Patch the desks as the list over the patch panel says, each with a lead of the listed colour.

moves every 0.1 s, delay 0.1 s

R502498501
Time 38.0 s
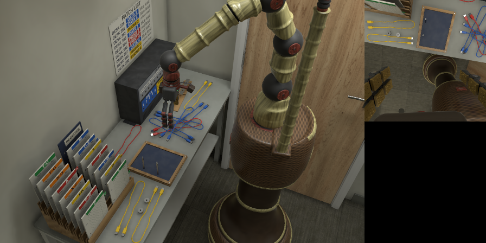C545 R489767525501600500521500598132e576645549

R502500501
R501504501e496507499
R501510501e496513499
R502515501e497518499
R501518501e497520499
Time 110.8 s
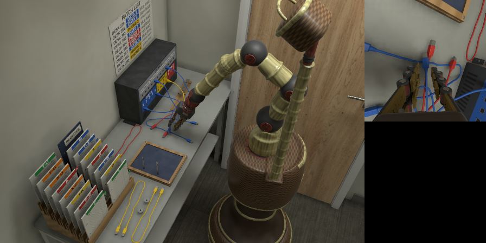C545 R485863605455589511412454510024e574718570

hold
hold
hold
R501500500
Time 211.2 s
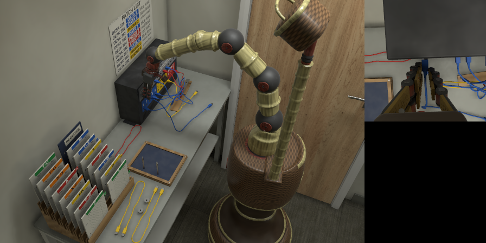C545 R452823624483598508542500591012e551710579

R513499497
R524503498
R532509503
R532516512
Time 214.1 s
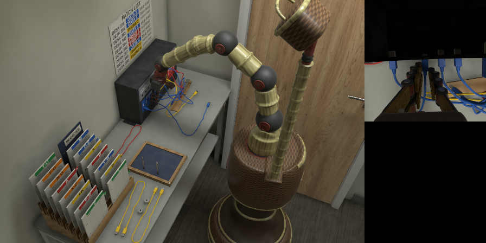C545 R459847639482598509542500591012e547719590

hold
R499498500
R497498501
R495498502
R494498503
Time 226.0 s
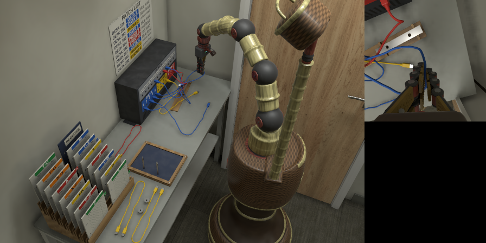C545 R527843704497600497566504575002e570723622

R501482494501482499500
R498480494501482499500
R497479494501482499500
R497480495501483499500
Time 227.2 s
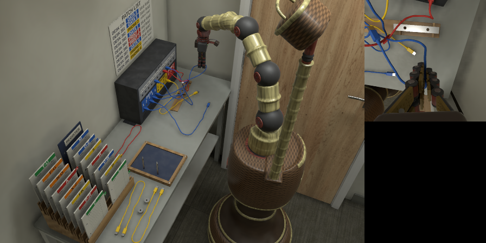C545 R527830700500600500519500598002e572717615

R503496480500497500500
R504496474500496500500
R505497470500495500500
R505498470500494500500
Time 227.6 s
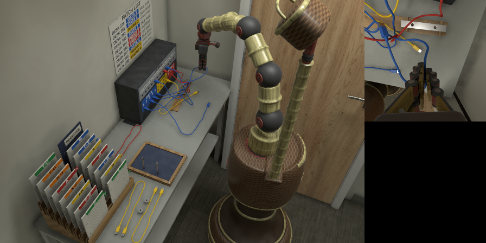C545 R528829693500600500514500599002e574713609

R503502471500494500500
R501508472499495500500
R500513472499496500500
R499514473500496500500
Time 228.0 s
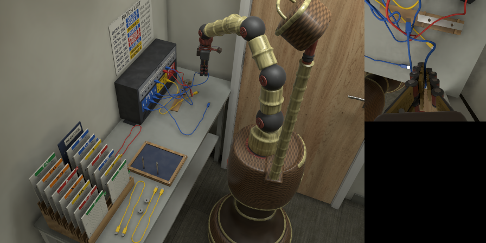C545 R529831680500600500506500600002e576709601

R499514474500495500500
R499512476500496500500
R500509482500497500500
R500505488500498500500
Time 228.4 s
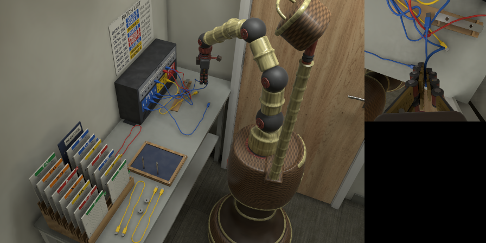C545 R529838669500600500500500600002e576708597

R500501494
R500499498
hold
hold
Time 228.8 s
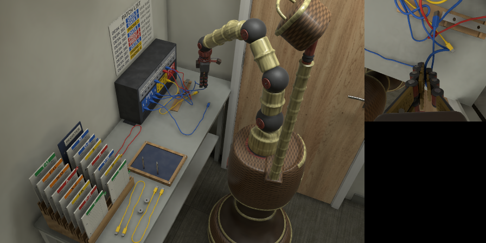C545 R528840666500600500498500600002e576708596

R503495499
R505490498
R507484497
R509479496
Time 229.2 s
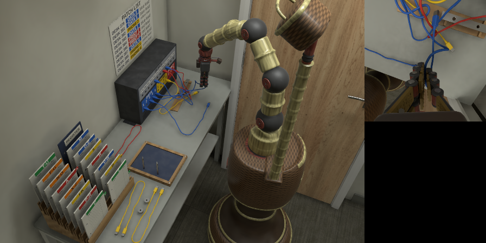C545 R529838666500600500498500600002e577707595

R511477496
R513477496
R515480494
R518483492
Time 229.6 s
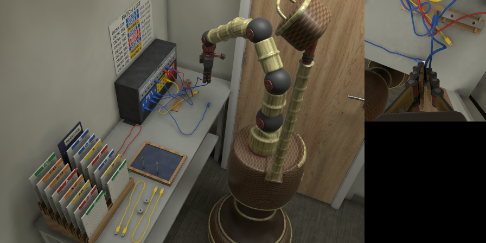C545 R534829665499600500498500600002e582704589

R520486490
R519488490
R514491492
R509493495
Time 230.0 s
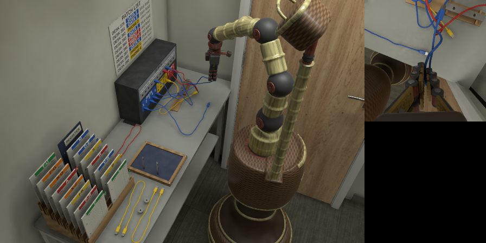C545 R541823662499600500498500600002e587700583

R505497497
hold
R501498499
hold
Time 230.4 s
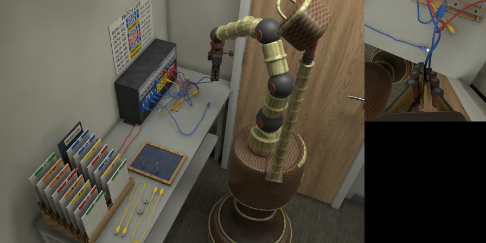C545 R544822661500600500498500600002e588700581

hold
R499497495500502500500
R497495491500504500500
R494493485500508500500
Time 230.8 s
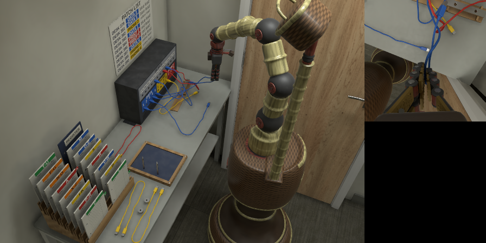C545 R543822660500600500499500600002e588700581

R491491480500511500500
R489490477500513500500
R489490476500514501500
R489490477499514501500
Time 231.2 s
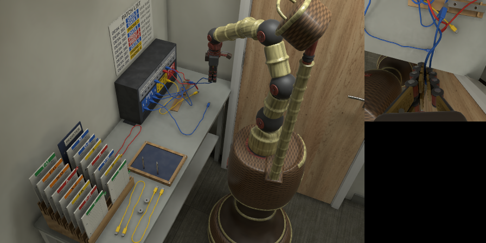C545 R539819653500600501515499599002e590698575

R489490477499513500500
R488491477499513500500
R488491477500514501500
R489492479500514501500
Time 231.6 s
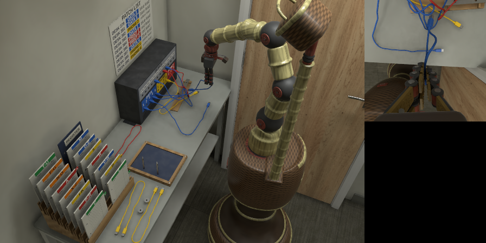C545 R534815643500600500535499594002e592697570

R489493479499513501500
R489493480499513501500
R489493481500514500500
R489493481500514500500
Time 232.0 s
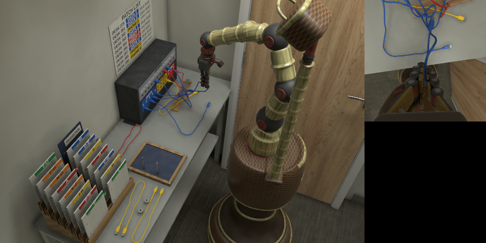C545 R529813634500600501554500584002e594696565

R489494480499513501500
R490494481499512501500
R491494482499512500500
R493495487499509500500
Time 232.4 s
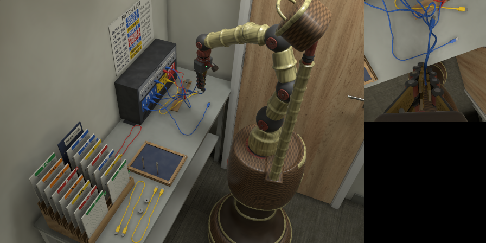C545 R524811625500600501570499572002e595695563

R496497492500505501500
R499498496500503501500
hold
hold
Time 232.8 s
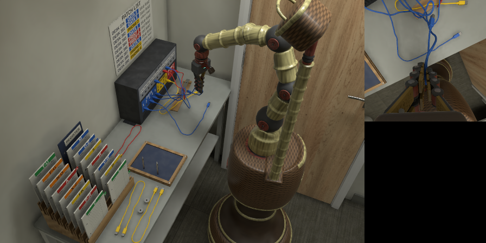C545 R521810621500600501576500565002e596695561

hold
hold
hold
R501499500
hold
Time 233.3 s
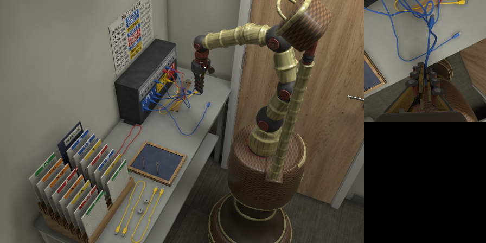C545 R521809621500600500577500564002e596695562

hold
hold
R500503499500503500500
R498509498500508500500
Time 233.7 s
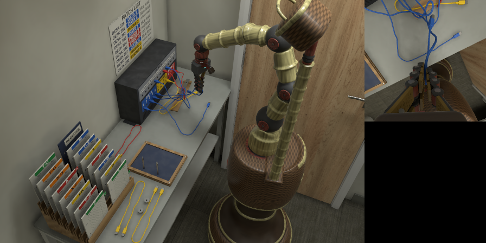C545 R521810621500600500577500564002e595695562

R495517496500514500500
R493524494500520500500
R492528494500523501500
R492529493500524501500
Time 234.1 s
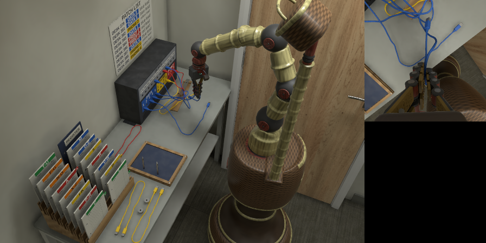C545 R518819619501600500590499543002e591697564

R492529493500524501500
R492529493500524501500
R492529494500523501500
R492528495500521500500
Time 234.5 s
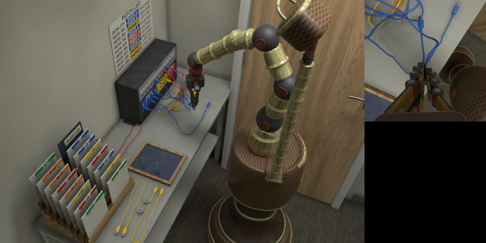C545 R514833617501600500600499508002e584699569

R493526496500516499500
R495524498500511497500
R495522500499507495500
R494520501499504494500
